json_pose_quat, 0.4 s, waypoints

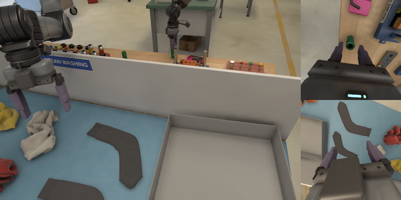R 598 -221 386, 24 0 -97, 0 -100 0, 94. L -183 305 96, 0 1 -100, 88 -48 0, 47. Base. Camera 1017 15 727, -75 6 -66, 16 98 -9
{"right": {"position": [0.598, -0.221, 0.386], "rotation": [0.000, -0.992, 0.000, -0.122], "gripper": 0.094}, "left": {"position": [-0.183, 0.305, 0.096], "rotation": [0.003, -0.861, -0.509, -0.003], "gripper": 0.047}, "base": [0.000, 0.000, 0.000]}

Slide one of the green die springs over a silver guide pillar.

{"left": {"position": [-0.186, 0.304, 0.060], "rotation": [0.002, -0.861, -0.509, 0.002]}}
